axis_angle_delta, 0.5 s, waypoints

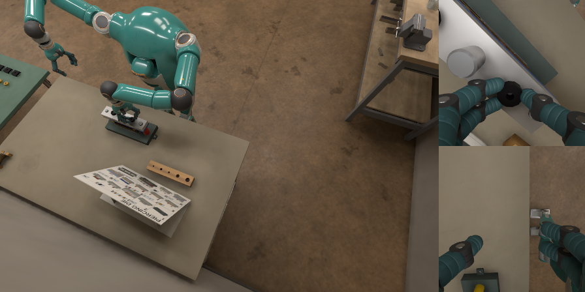R 290 -373 1068, 0 0 -100, -100 0 0, 62, tips 0 -40 145, 12 39 147, -12 39 147. L 411 58 1000, 0 0 -100, -66 75 0, 17, tips 0 17 145, 12 -16 146, -12 -17 146. Base. Camera 780 714 1983, -36 -17 -92, -37 93 -2

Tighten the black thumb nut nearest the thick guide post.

right position: 0.0 0.0 0.0; gripper: 6.3; thumb: 0.0 0.0 0.0; index: 0.0 0.0 0.0; middle: 0.0 0.0 0.0
left position: -0.1 0.1 1.0; rotation: 0.00 0.00 1.00 25.5; gripper: 2.6; thumb: 0.0 0.5 0.0; index: 0.0 -0.5 0.0; middle: 0.0 -0.5 0.0
base: 0.0 0.0 0.0
